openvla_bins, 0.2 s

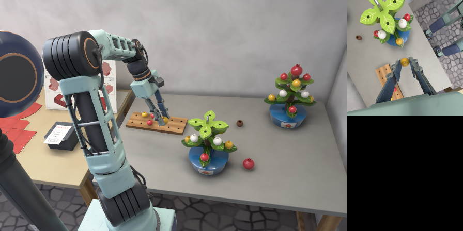R -41 7 1035, 35 78 51, -44 62 -65, 28. Base. Camera 890, -10 -76 -64

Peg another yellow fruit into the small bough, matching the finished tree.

147 130 102 130 150 147 38 128 128 128
